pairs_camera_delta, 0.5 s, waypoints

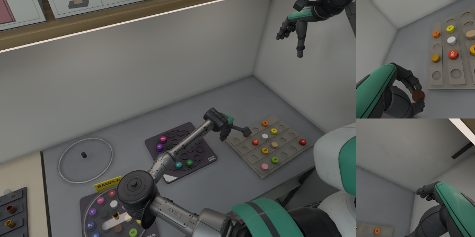R 366 -243 751, 3 68 73, -24 -71 67, 96, tips 15 -12 123, 21 106 124, 4 106 125, -13 107 122, -28 104 102. L 188 71 936, 3 67 74, -47 66 -59, 18, tips 15 -31 124, 23 -64 125, 6 -64 125, -10 -43 56, -22 -42 51. Base. Camera 821, -3 -68 -73

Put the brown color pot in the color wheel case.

R: position x=+0 y=+0 z=+0 | L: position x=-117 y=+41 z=-14 rotation rx=+0.0 ry=+0.5 rz=+1.0 grip=-14 thumb thumb_x=+0 thumb_y=-9 thumb_z=-2 index index_x=-1 index_y=+5 index_z=-2 middle middle_x=+0 middle_y=+5 middle_z=-1 ring ring_x=+0 ring_y=+0 ring_z=+0 little little_x=+0 little_y=+0 little_z=+0
